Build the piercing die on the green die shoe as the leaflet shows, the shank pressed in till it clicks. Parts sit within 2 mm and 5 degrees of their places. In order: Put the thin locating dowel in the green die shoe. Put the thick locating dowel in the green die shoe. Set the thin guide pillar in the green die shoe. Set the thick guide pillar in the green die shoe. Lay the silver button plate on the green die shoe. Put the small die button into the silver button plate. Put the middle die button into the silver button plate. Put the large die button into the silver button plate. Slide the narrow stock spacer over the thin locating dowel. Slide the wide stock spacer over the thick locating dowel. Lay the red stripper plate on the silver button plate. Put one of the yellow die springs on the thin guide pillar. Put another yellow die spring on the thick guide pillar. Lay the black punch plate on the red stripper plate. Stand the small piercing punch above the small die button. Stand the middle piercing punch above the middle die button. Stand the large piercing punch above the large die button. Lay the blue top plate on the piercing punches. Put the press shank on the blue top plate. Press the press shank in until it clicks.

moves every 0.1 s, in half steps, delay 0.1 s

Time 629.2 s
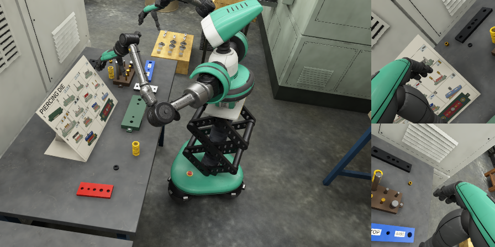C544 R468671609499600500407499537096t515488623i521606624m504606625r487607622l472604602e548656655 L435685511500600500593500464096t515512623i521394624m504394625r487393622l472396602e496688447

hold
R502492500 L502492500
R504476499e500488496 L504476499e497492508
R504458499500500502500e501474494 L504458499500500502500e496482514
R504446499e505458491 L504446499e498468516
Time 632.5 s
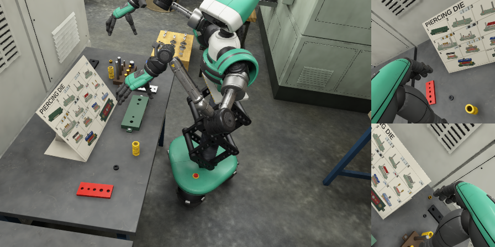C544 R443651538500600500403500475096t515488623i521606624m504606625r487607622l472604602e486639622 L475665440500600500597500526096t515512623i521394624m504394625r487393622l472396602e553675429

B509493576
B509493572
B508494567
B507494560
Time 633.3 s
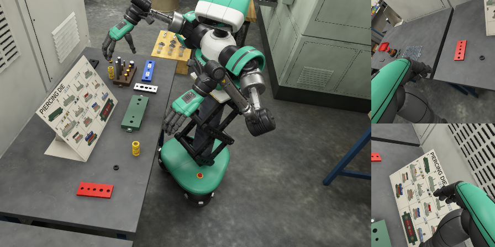C544 R450651493500600500419500441096t515488623i521606624m504606625r487607622l472604602e458639586 L516665414500600500580500560096t515512623i521394624m504394625r487393622l472396602e595675434

B502498520
B501499511
hold
hold
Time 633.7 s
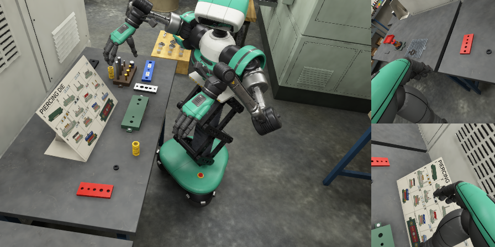C544 R452651487500600500422500437096t515488623i521606624m504606625r487607622l472604602e455639579 L523665411500600500577500564096t515512623i521394624m504394625r487393622l472396602e601675436

hold
hold
Ri501500500r500492501l500499501
Ri502500500m501500500r500462496l502480507
Rm502500500r502437471l505448498
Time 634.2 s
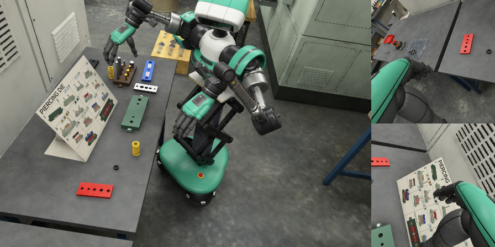C544 R452651487500600499422500437096t515488623i522605624m504606625r487602622l472603603e455639579 L522665411500600500577500564096t515512623i521394624m504394625r487393622l472396602e601675436

Ri502500500m502500500r502445450l507437472
Rr502472451l505457452
Rr501495471l503484462
Rl500501482
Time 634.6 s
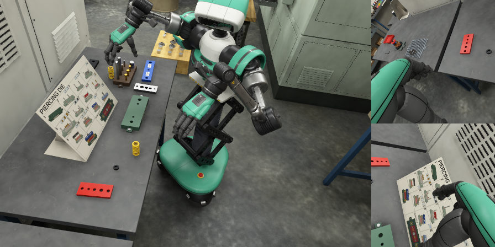C544 R452651487500600499422500437096t515488623i524605624m506606625r489540577l479539580e455639579 L522665411500600500577500564096t515512623i521394624m504394625r487393622l472396602e601675436

Rl500501495
R499498508500504500500t500505501i500492501m500494500r500500499l500501496
R497498522500508500500t500511501i500486501m500489500r500500499
R492510545500516502500t500511501i500486501m500488500
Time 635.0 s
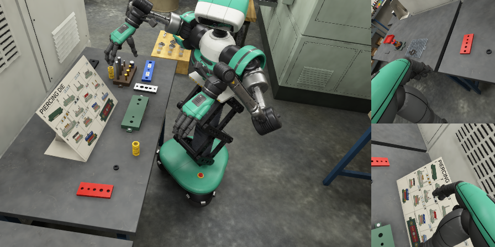C544 R452651488500600500422500438096t515489623i524604625m506605625r490540567l478539561e455639579 L522665411500600500577500564096t515512623i521394624m504394625r487393622l472396602e601675436

R485530571500526502500t500513500i500489500m500488500
R481544588500534502500t500512500i500489500m500488500
R483550593500534500500t500513500i500489500m500488500
R483550591500534500500t500513500i500489500m500488500e495518574
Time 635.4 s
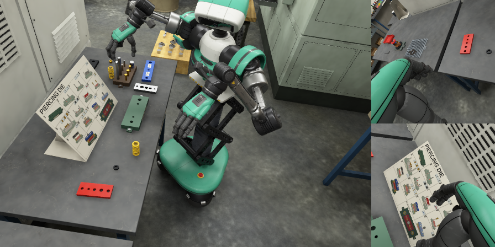C544 R450657501498600499412498453069t515504624i524587626m506590625r490540566l478539559e453641590 L522665411500600500577500564096t515512623i521394624m504394625r487393622l472396602e601675436

R483550589500536502500t500512500i500488500m500488500e503508577
R483550591502536502500t500510500i500495500m500488500e505514577
R485550591502534500500t500508500i500494500m500495500e507520571
R483550589502534500500t500502500m500496500e510524570
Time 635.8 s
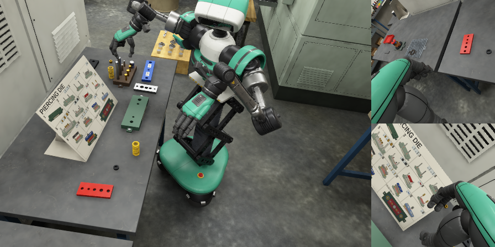C544 R446668521497600498403497477040t515519624i524573626m506575625r490540566l478539559e453645607 L523665411500600500577500564096t515512623i521394624m504394625r487393622l472396602e601675436

R483550589502534502500t500502500e512530566
R483550589502534502500t500507499i499495499m500494499r500500499
R483550589502536502500t500501500i500500499m500499500r501500500
R483550589502536502500i500501500r500500501
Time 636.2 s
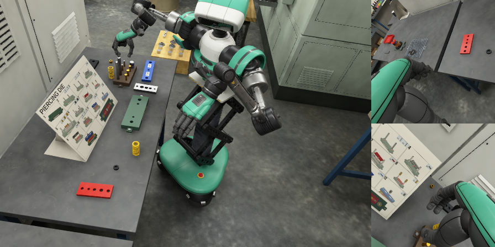C544 R443679540496600499400496502031t515523624i524569626m506570625r490540566l478539559e456652621 L522665411500600500577500564096t515512623i521394624m504394625r487393622l472396602e601675436

R483550589502534500500r500500501
R483550589502534500500t500499500
R483550589502534502500
R483550589502534502500
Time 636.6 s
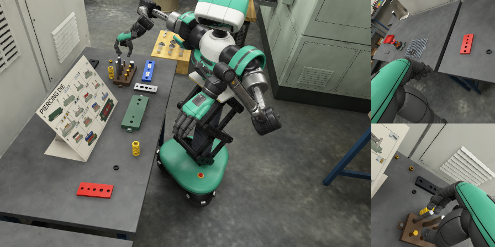C544 R440690559495600501404495528032t515523624i524571626m506570625r490540567l478539559e463658635 L522665411500600500577500564096t515512623i521394624m504394625r487393622l472396602e601675436

R483550589502534502500
R483550589502534502500
R483550589502536500500
R483550587502536500500
